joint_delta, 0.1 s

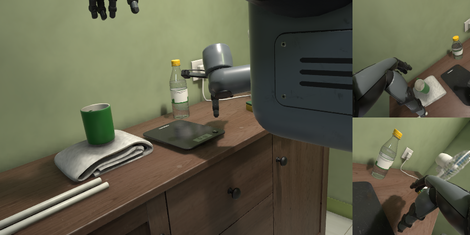R joints 23 52 -42 104 0 -93 103, 593 -353 86, 21 -20 -96, 51 -82 28, 95, tips 17 -9 123, 29 102 125, 6 103 125, -18 103 121. L joints 100 38 -64 76 -110 87 -122, 604 -51 384, 0 0 -100, -100 0 0, 96, tips 17 13 122, 29 -106 123, 6 -107 125, -18 -107 121. Torso joints 664. Camera -27 343 342, 73 -61 -30, -66 -74 -11

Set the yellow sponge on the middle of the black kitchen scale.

R485515547477540492536501t500500500i500501500m500499500r500500500
